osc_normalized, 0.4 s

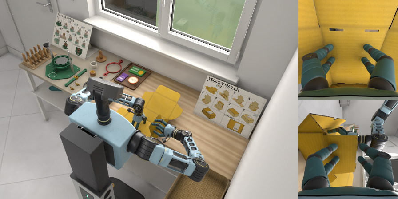R 396 -97 134, 2 97 -22, 0 22 97, 50, tips 19 -33 131, 19 33 131, -19 33 131, -19 -32 131. L 413 47 17, -1 0 -100, 100 0 -1, 69, tips 19 43 130, 19 -42 131, -19 -43 131, -19 43 130. Base. Camera -531 -607 1492, 59 36 -72, 55 -84 3

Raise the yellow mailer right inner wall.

[-0.001, -0.133, 0.014, -0.038, 0.005, 0.004, 0.11, 0.000, 0.000, 0.000, 0.000, 0.000, 0.000, 0.000, 0.000, 0.000, 0.000, 0.000, 0.000, 0.000, 0.000, 0.000, 0.000, 0.000, 0.000, -0.29, -0.003, 0.002, 0.006, 0.000, 0.000, 0.000, 0.000, 0.000, 0.000, 0.000, 0.000, 0.000, 0.000, 0.000, 0.000]
